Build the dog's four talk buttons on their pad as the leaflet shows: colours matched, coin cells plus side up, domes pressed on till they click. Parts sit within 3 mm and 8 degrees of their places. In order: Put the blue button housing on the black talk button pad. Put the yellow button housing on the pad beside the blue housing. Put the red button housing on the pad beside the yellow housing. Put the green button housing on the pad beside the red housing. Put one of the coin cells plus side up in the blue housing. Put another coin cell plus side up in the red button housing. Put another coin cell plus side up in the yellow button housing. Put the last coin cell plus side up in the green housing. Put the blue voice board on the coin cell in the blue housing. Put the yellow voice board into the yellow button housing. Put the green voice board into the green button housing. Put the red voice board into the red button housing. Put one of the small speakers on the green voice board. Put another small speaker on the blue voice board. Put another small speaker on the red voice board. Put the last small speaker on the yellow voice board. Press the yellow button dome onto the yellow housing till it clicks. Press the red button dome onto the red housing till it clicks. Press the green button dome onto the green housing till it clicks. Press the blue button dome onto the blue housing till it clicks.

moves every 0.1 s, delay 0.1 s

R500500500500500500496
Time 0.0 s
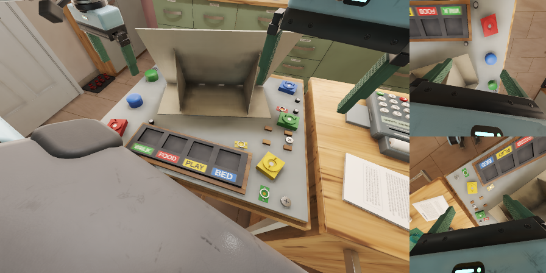C554 R538539299500600500416500555111e591516252 L444559350500600499416500554110e381513306 E533554

R504499498e504497496 L497500499
R511499496500502500491e510490489 L493500498
R522497492500503500500e518484480 L486500496
R534494487500504500488e525478469 L478500493
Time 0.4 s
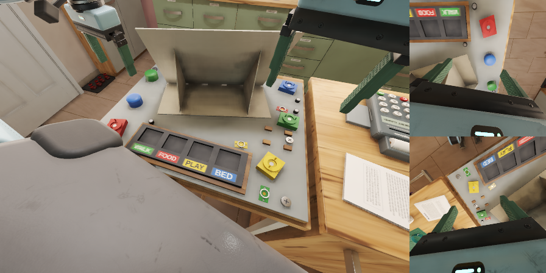C554 R543539297500600500418500557097e595512247 L440559349500600499416500554110e379517304 E533554

R542493483500506500500e528475460 L476500492e485535494
R547493481500507500500e528483460 L477500492e491546500
R537494485500505500500e521494472 L484500495
R516498494 L494502498
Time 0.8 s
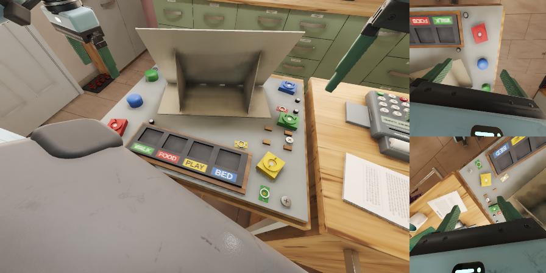C554 R561536290500600501423499564085e607505232 L431559346501600500416501555110e375536305 E533554

hold
R499500500
hold
R500500500500500500488
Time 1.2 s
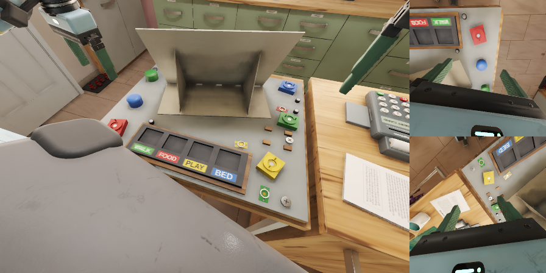C554 R562536289500600500423500564085e607505231 L431559346500600499416500555110e375537305 E533554

R510499497500502500500e503495491 L499500499e495480492
R525496490500504500500e510491478 L496500498499501500500e490446475
R536494485500505500496e515496473 L494498497500500500500e493422463
R543493482500505500500e518502472 L496498498501499500500e500446474
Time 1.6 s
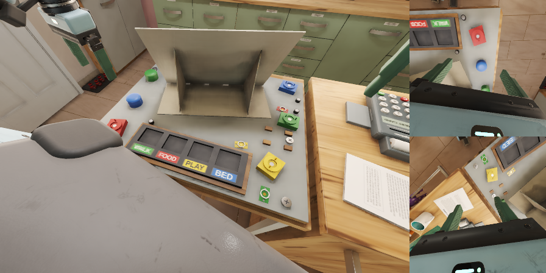C554 R571534285500600500426500568069e611503223 L429559345499600499416500555110e373518296 E533554

R548493482500506500500e518505470 Le501481491
R550492482500507500500e517506470
R550492481499507500500e514505471
R550492480500507500500
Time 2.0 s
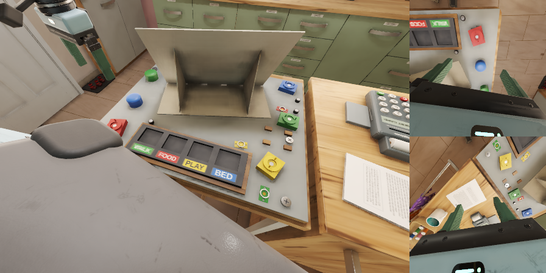C554 R593531277499600500433500575069e618505210 L429559345500600499416500555110e373513294 E533554

R549493480500507499500
R543494483500506499500
R536494487500505499500
R526496491500504500500
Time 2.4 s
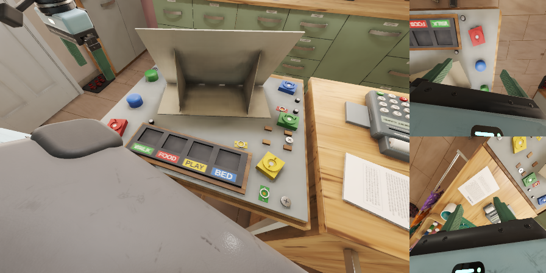C554 R612528269500600500441500580069e622508201 L429559345500600499416500555110e373513294 E533554

R516497494e501499493
R508499496499501499500e499496496
hold
hold
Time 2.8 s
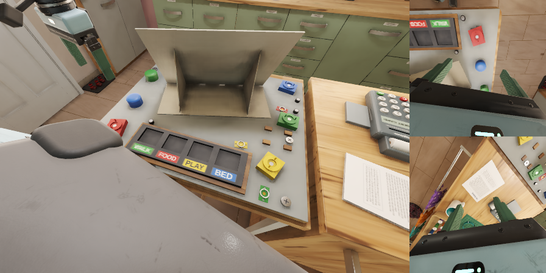C554 R617527267500600500443500582069e622507199 L429559345500600499416500555110e373513294 E533554

hold
hold
B503503507
B508508520
B513514534
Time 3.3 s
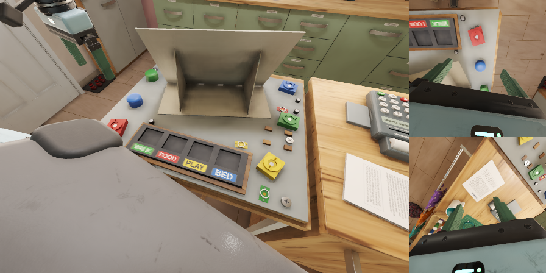C554 R617527268500600500443500582069e622507202 L429559345499600500416500555110e372513294 E533554

B518520547
B522525558
B525529565
B527530570
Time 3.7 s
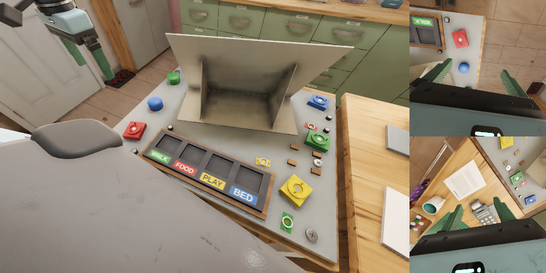C554 R617527268500600500442500582069e622507205 L429559345500600499416500555110e370513293 E533554

B527531571
B525530569
B523527563
R499499499 B520523555
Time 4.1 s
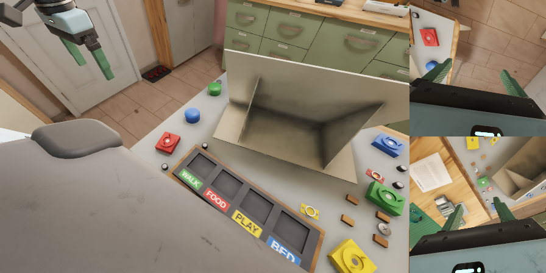C554 R617527267500600499442501582069e622507204 L429559345500600499416500555110e370513292 E533554

B517519544
B512513531
B506506517
hold
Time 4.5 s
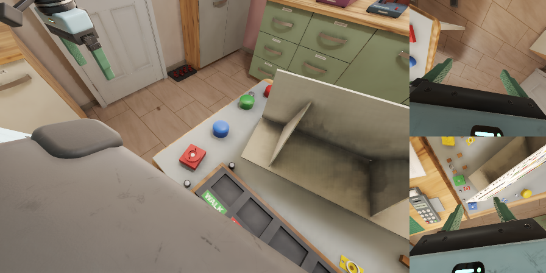C554 R617527267500600499443501582069e622507199 L429559345500600499416500555110e373513293 E533554

hold
hold
hold
hold
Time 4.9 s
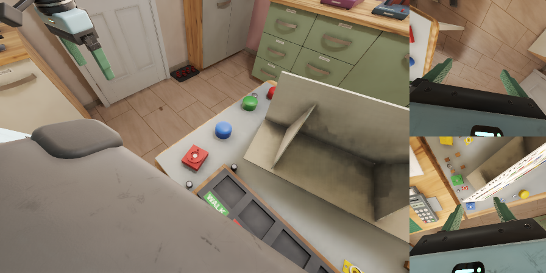C554 R617527268500600500443500582069e622507200 L429559345500600499416500555110e373513294 E533554

hold
hold
E498500
E482500
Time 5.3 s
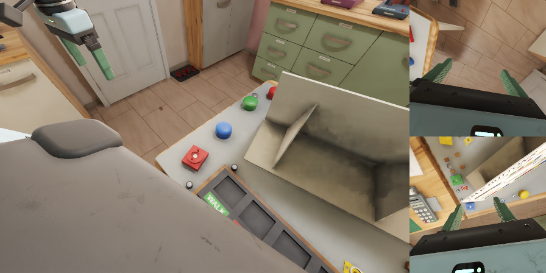C554 R617527268500600500442500582069e622507199 L429559345500600499416500555110e373513294 E533554

E453500
E419500
E392500
E381500
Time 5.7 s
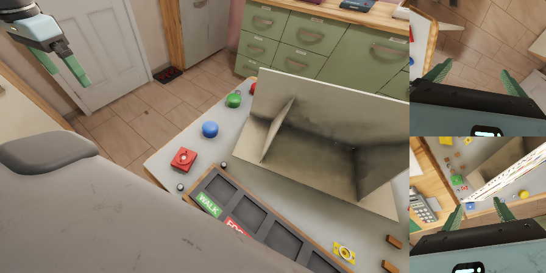C554 R606527292500600500426500567069e626507227 L406559326500600499406500535110e362513264 E520554

E388499
E413499
E448500
hold
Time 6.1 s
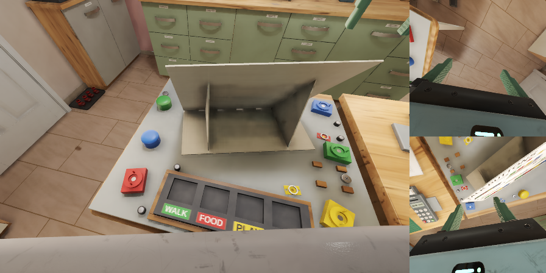C554 R568527332500600500404500527069e615507283 L374559274500600499401500489110e363513198 E494554

hold
hold
hold
hold
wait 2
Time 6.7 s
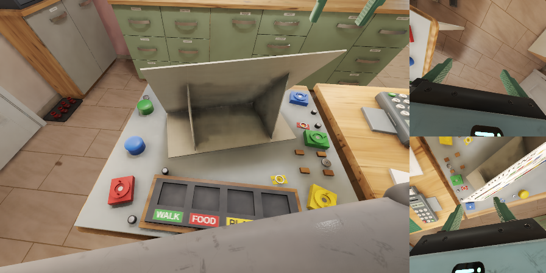C554 R563527335500600500402500522069e613507288 L372559267500600499401500484110e364513191 E491554

L500500501
L500501502501501500500
L499502504503501501500
L499503507504502501500
L499503509505503501500e500500500
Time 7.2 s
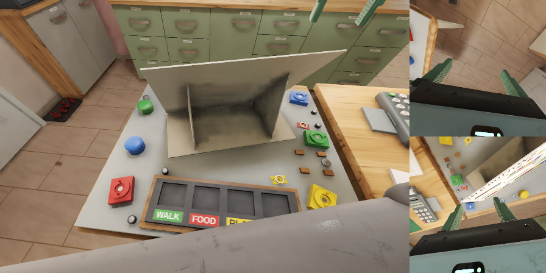C554 R563527335500600500402500522069e613507288 L371560269499600503401500486110e364514192 E491554

L499504511506503502500e501498499
L499504513507504502500e500501499
L499504516509505502500e499504499
L498504518510506503500e499503499
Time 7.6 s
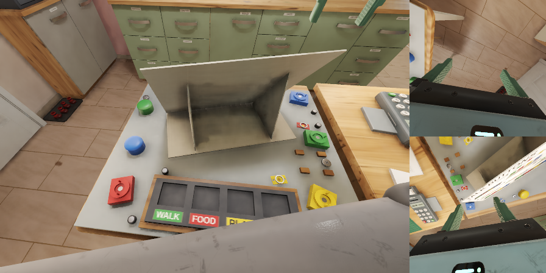C554 R563527335500600500402500522069e613507288 L371562275497599514400498492110e364514191 E491554

L499504520511507503500e499503499
L500503522512508503500e499504499
L501502524513509504500e499504499
L502501525514510505500e499504499
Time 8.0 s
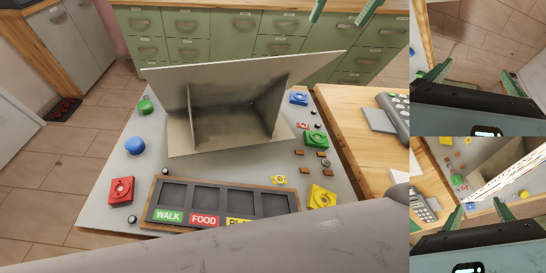C554 R563528336500600500402500522069e613507288 L371563285495595532400493504110e364516191 E491554

L503499526515511505500e499504499
L504498527516511506500e499505498
L507496527517512506500e499505498
L510493527518514507500e499505498
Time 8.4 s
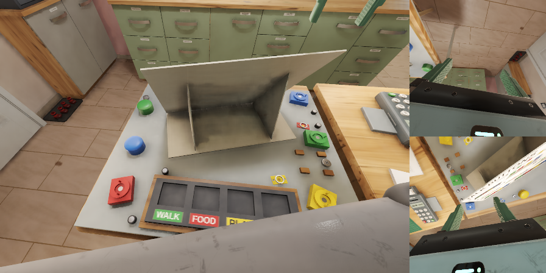C554 R563527335500600500402500522069e613507288 L373562297494584554403482518110e363518191 E491554

L513490527519515508500e499505499
L516488526519516508500e499505500
L520485524520517508500
L523483522521518509500
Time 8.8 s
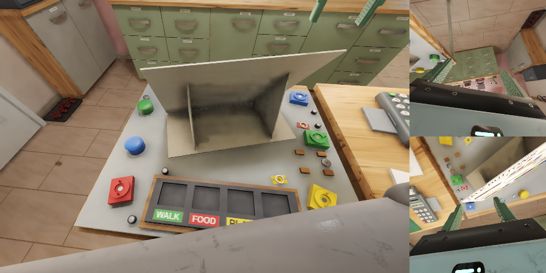C554 R563527335500600500402500522069e613507288 L380557308501564577413463533110e362521190 E491554

L528480519522519510500
L532478515523520510500
L536477510524520509500
L540475505525521509500
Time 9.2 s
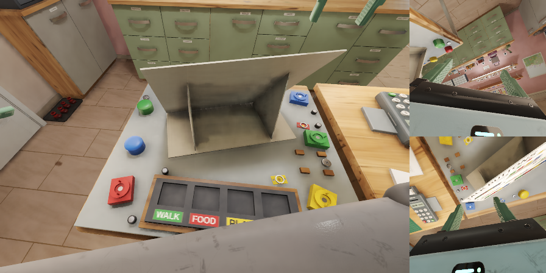C554 R563527335500600500402500522069e613507288 L394548315519536591432438539110e362524191 E491554

L542471501527521512500
L540463499531521517500
L541460495534521521500
L544462488536521522500
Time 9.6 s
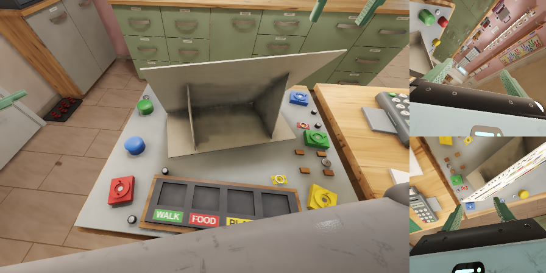C554 R563527335500600500402500522069e613507288 L412533314545502589463410521110e360530193 E491554

L547466480536521522500
L548473473536521522500
L548480467537521523500
L546489463537521523500
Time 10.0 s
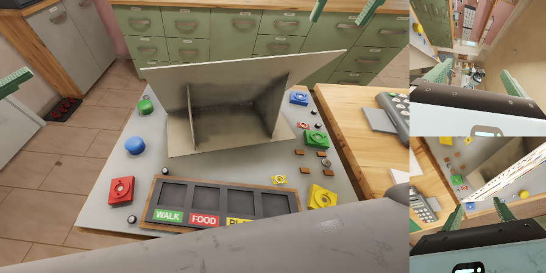C554 R563527335500600500402500522069e613507288 L433520303575479563496404473110e359537199 E491554

L544498459536522522500
Re500500500 L541506457535522522500e499513519
L536514456535522522500e500509520
L532522455536523523500e500508520
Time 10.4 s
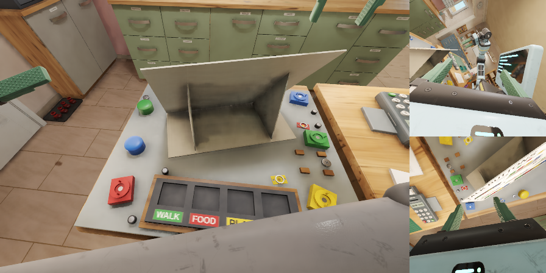C554 R563527335500600500402500522069e613507288 L451522284596485523507434426110e358543207 E491554

L524530460534523522500e500508520
L517534465532522521500e501506520
L511538470530522521500e501506520
L505540475528522522500e501504520
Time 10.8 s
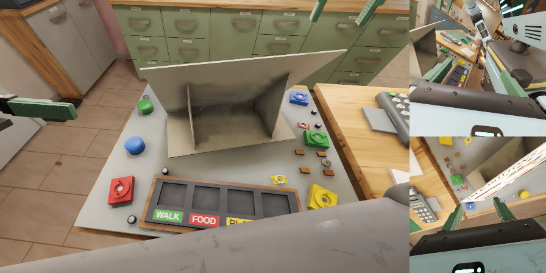C554 R563527335500600500402500522069e613507288 L460537268598514488492479403110e359545216 E491554

L499541481527521522500
L493540486526520521500
L489538492524519520500
L486535498522519521500e503497519
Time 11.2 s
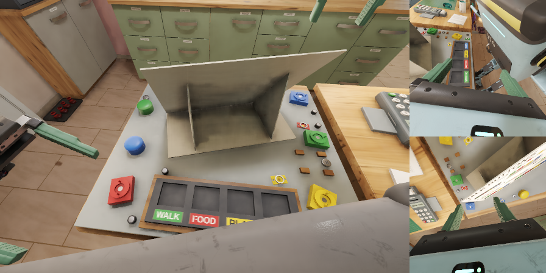C554 R563527335500600500402500522069e613507288 L457554262581552473463510408110e360547224 E491554

L483532502520518521500
L481528506519516520500
L479524509517515519500
L479519511516514518500
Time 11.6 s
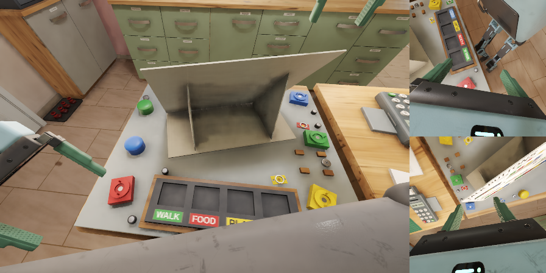C554 R563527336500600500402500522069e613507288 L449567264554580475436520426110e362546231 E491554

L479515513514512517500e504495513
L480511514513510517500e504492512
L481508514511509516500
L483505513510509514500
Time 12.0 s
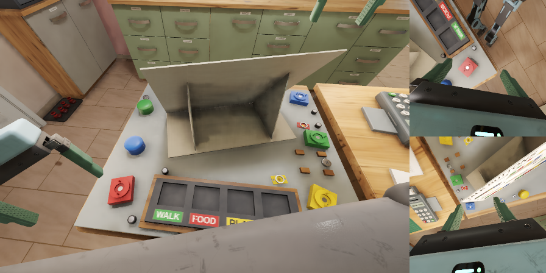C554 R563527335500600500402500522069e613507288 L440573270528595485420514442110e363544237 E491554

L484504513509508513500
L485502512508506512500
L488500510506504510500
L490499508505504509500
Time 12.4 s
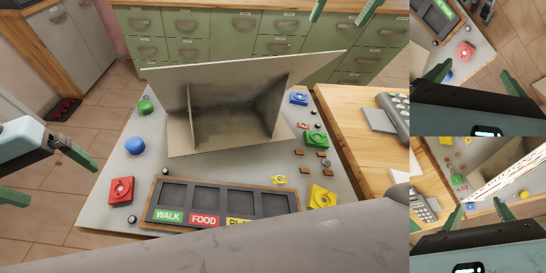C554 R563527336500600500402500522069e613507288 L433574275510599495413506451110e365543240 E491554

L491499507504503507500
L494499506503502505500
L496499504503502504500
L498499502
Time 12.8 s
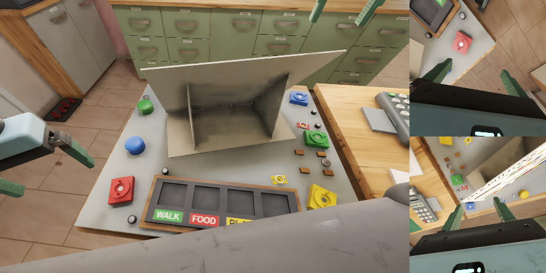C554 R563527335500600500402500522069e613507288 L430573278501600500411501455110e366542242 E491554

hold
hold
hold
R506496501500504500500
R513493501500508500500e504493493
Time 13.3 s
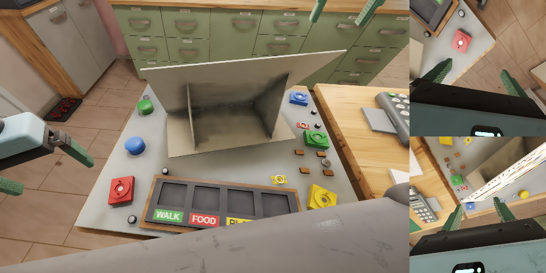C554 R564527336501600500403501524069e613507288 L430573278500600500410500455110e366542242 E491554

R521495502500513500500e509494489
R527501504500516500500e512499489
R527510507500518500500e513505491 L500500500
R523519508500518500500e513509494
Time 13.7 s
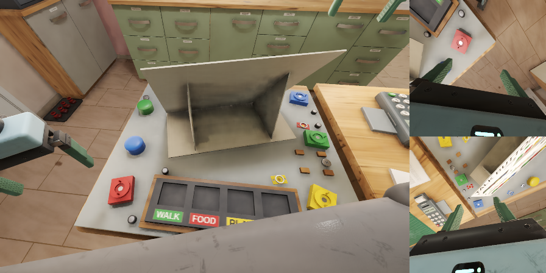C554 R574527337500600500411500546069e617506284 L430573278500600500410500455110e366542242 E491554

R518524510500518500500
R514526513500518500500
R511528514500518500500
R510528515501518500500
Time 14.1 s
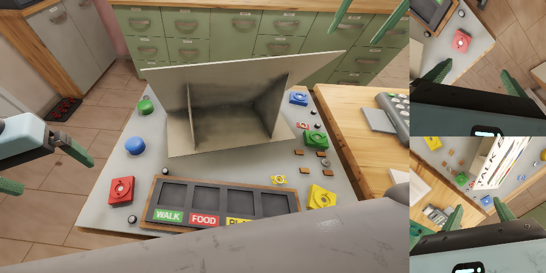C554 R581539343500600499427501569069e621512284 L430573278500600500410500455110e366542242 E491554

R509528515501518500500
R508528515500518500500
R508528515500518500500
R508529515500518500500
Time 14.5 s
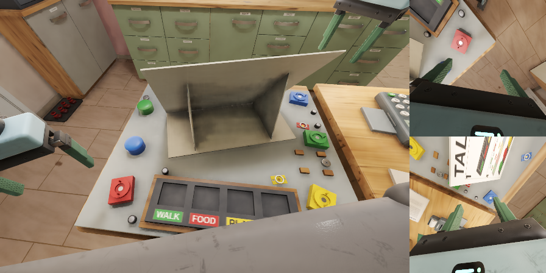C554 R585552349500600499449501586069e622517285 L430573278500600500410500455110e366542242 E491554

R508529515500518500500e499507503
R507528515501518500500
R507527515501518500500
R507528515500518500500
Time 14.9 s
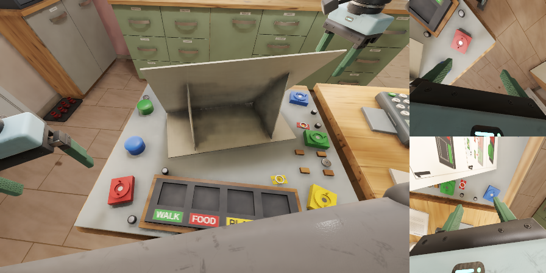C554 R588564356500600500475500597069e621520287 L430573278500600500410500455110e366542242 E491554

R507529516500518500500
R507528516501518500500
R507528515501518500500
R507528515500518500500
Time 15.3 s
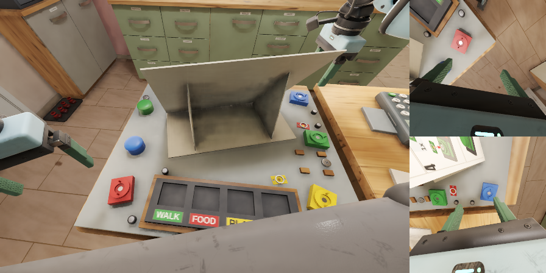C554 R592577363500600500504500600069e618525291 L430573278500600500410500455110e366542242 E491554

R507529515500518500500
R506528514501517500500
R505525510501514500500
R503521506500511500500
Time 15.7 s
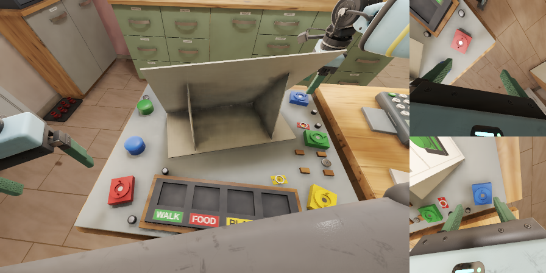C554 R594589369500600500528500596069e615530294 L430573278500600500410500455110e366542242 E491554

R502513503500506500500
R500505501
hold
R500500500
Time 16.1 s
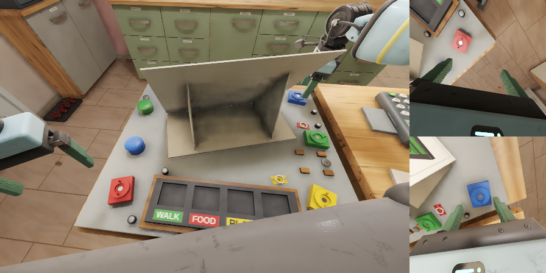C554 R595592369500600500534500594069e614532295 L430573278500600500410500455110e366542242 E491554

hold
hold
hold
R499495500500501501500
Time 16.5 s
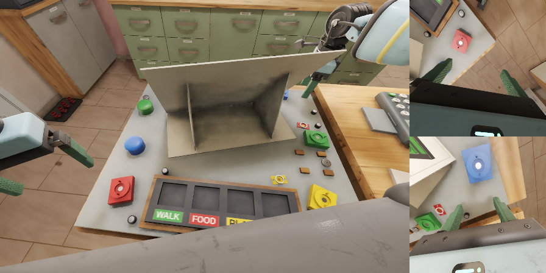C554 R595592370500600500534500594069e614532295 L430573278500600500410500455110e366542242 E491554

R497491502501501502500
R490491509503501506500e497495502
R483494514504501510500
R484501513503500510500
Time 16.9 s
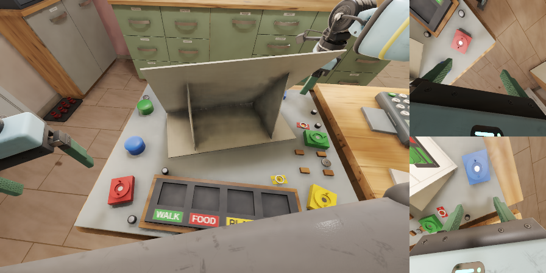C554 R590589373491600504535500594069e613531296 L430573278500600500410500455110e366542242 E491554

R489509509503500508500
R495509505
R499504501
hold
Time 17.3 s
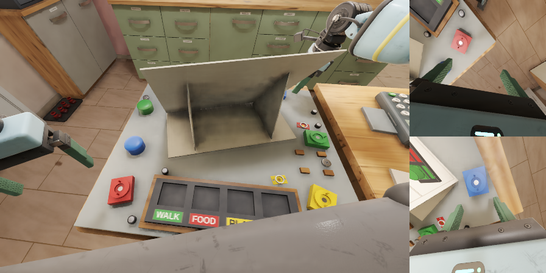C554 R587592375484599506535500594069e612533297 L430573278500600500410500455110e366542242 E491554

R500501500
hold
hold
hold
R500495500500500502500
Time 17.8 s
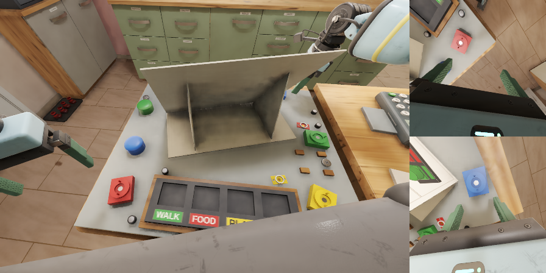C554 R587592376484599506535500594069e612533297 L430573278500600500410500455110e366542242 E491554

R498491501501500504500
R491490504503500508500
R484491508505500512500
R480496510505500514500
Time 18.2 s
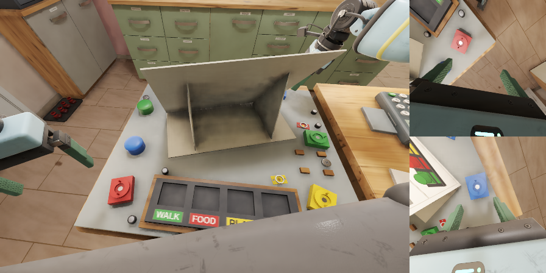C554 R584588377473596510535500594069e613534296 L430573278500600500410500455110e366542242 E491554

R480500511505500515500
R483505509505499513500
R489509505504499511500
R495508502502500506500
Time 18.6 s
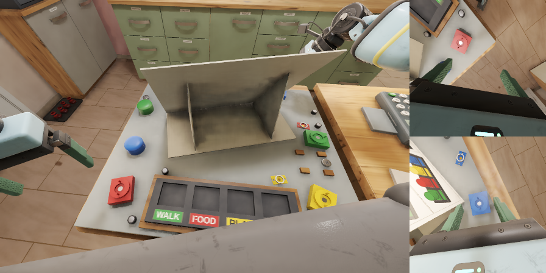C554 R576590381454588516534500594069e614539296 L430573278500600500410500455110e366542242 E491554

R499504501
R499501500
R499501500
hold
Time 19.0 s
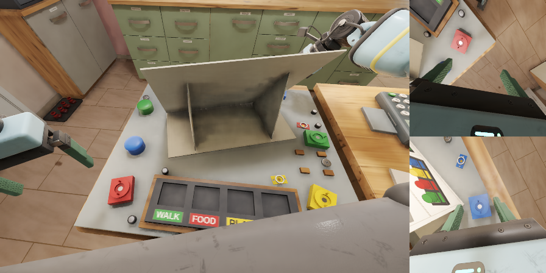C554 R576591381453587517534500594069e614540296 L430573278500600500410500455110e366542242 E491554

hold
hold
R500506500500500501500
R500512500
R500517500
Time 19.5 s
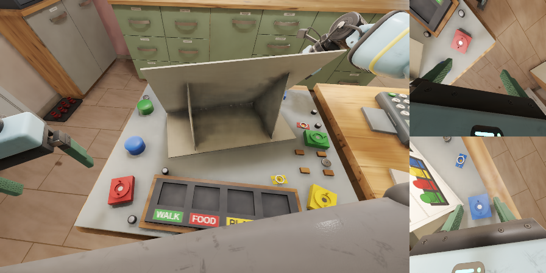C554 R576594381453586517535501594069e614541296 L430573278500600500410500455110e366542242 E491554

R500518500
R500517500
R500512500
R500508500
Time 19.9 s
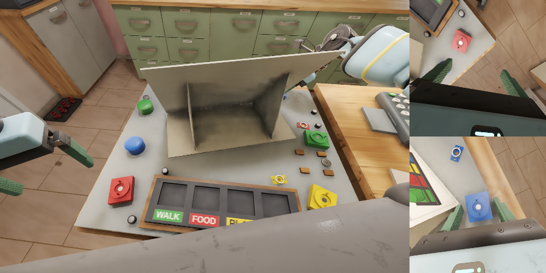C554 R576601381453586517534501594069e613544296 L430573278500600500410500455110e366542242 E491554

R500504500
hold
hold
R500500500500500500479
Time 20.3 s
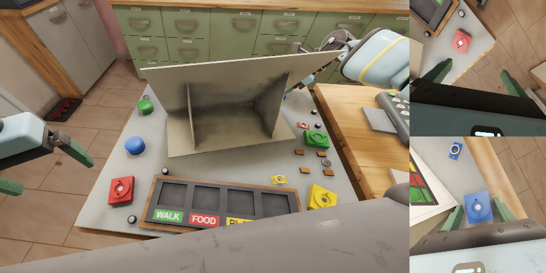C554 R576602381453586517534501594069e613545296 L430573278500600500410500455110e366542242 E491554

hold
hold
hold
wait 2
R501495499500499500490
